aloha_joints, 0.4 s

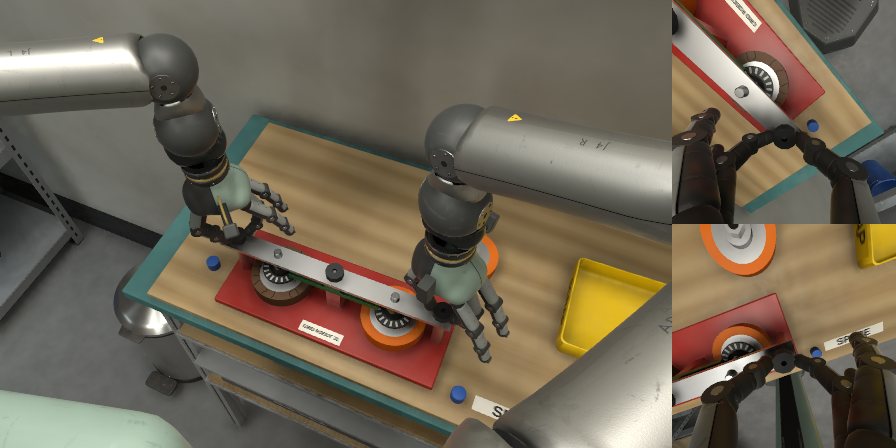R joints 97 51 -118 112 -72 -4 -90, 453 -294 125, -3 -6 -100, -51 -86 7, 21, tips 0 -20 145, 23 79 145, 0 18 146, -23 79 145. L joints 84 15 -98 85 -76 -5 95, 541 24 125, 3 -7 -100, -44 90 -7, 22, tips 0 21 145, 23 -78 145, 0 -18 146, -23 -79 145. Torso joints 892. Base. Camera 80 -229 838, 57 12 -82, 16 -99 -4
[1.467, 0.267, -1.704, 1.478, -1.325, -0.089, 1.660, 0.17, 0.000, 0.021, 0.145, 0.023, -0.078, 0.145, 0.000, -0.018, 0.146, -0.023, -0.079, 0.145, 1.701, 0.890, -2.054, 1.962, -1.257, -0.073, -1.562, 0.17, 0.000, -0.020, 0.145, 0.023, 0.079, 0.145, 0.000, 0.018, 0.146, -0.023, 0.079, 0.145, 0.892, 0.000, 0.000, 0.000]

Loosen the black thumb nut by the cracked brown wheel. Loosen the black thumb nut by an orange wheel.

[1.488, 0.234, -1.739, 1.494, -1.337, -0.126, 2.572, 0.05, 0.000, 0.013, 0.142, 0.023, -0.078, 0.145, 0.000, -0.007, 0.142, -0.023, -0.078, 0.145, 1.768, 0.892, -2.150, 2.019, -1.180, -0.126, -2.378, 0.05, 0.000, -0.010, 0.142, 0.023, 0.079, 0.145, 0.000, 0.005, 0.142, -0.023, 0.079, 0.145, 0.892, 0.000, 0.000, 0.000]
